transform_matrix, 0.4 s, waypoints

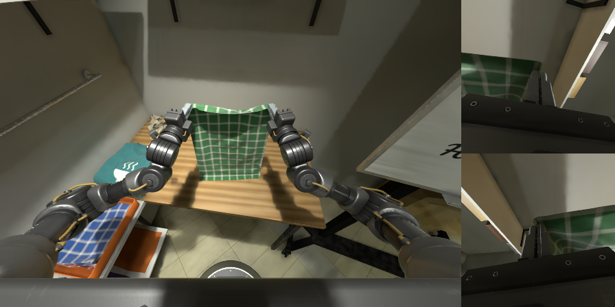R 633 -151 449, 97 21 12, 12 0 -99, 2. L 633 157 450, 97 -21 12, -12 0 99, 2. Base. Head 0 49. Camera 128 0 768, 66 0 -75, 0 -100 0
right matrix: 0.204 0.120 0.972 0.633 -0.979 0.001 0.205 -0.151 0.024 -0.993 0.118 0.449; gripper: 0.002
left matrix: 0.205 -0.122 0.971 0.633 0.978 0.002 -0.207 0.157 0.023 0.993 0.120 0.450; gripper: 0.002
base: 0.000 0.000 0.000
head: 0.000 0.852

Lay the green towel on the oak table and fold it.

right gripper: 0.005
left matrix: 0.204 -0.122 0.971 0.633 0.979 0.002 -0.205 0.157 0.023 0.993 0.119 0.450; gripper: 0.000
